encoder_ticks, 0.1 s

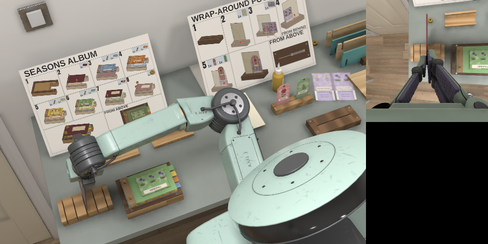R joints 18 110 -75 111 -95 91 100, 658 318 199, 46 12 -88, -5 -99 -16, 2. Torso joints 619. Base. Camera -224 288 1337, 62 -19 -76, -39 -92 -9
2251,3294,1189,3313,972,3088,3191,2,619,0,0,2048

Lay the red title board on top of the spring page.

2373,3230,1261,3409,945,3029,3203,0,617,0,0,2048
